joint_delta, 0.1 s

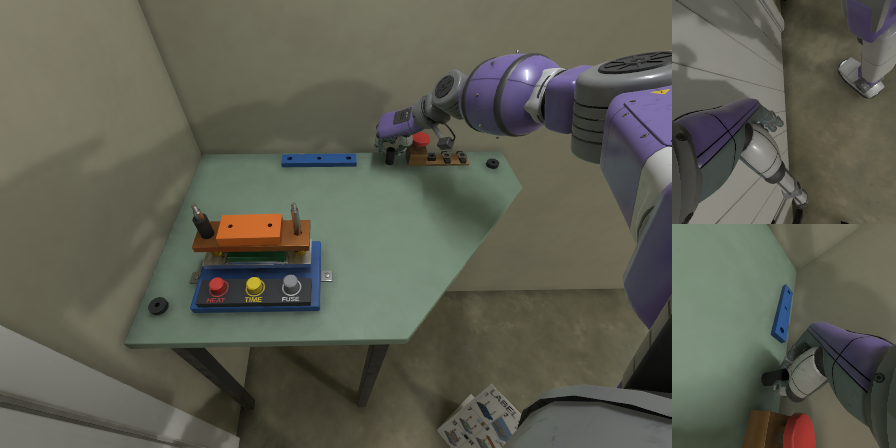R joints 97 66 -98 55 134 -31 -85, 580 -526 838, 25 -29 -93, 76 65 0, 6, tips 14 31 123, 16 62 125, 7 44 68, -10 40 60. L joints 2 14 -6 37 -1 -15 9, -34 331 403, -62 17 -76, -78 -7 62, 96, tips 15 12 123, 21 -106 124, 4 -106 125, -13 -107 122. Torso joints 430. Base. Head -36 50. Camera 149 -45 1308, 52 -38 -77, -59 -81 0

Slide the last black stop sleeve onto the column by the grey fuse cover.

R535503450509525508495494t503518494i502484494m500500498r500501497 L501500500498500501500500 B500500500 E501500
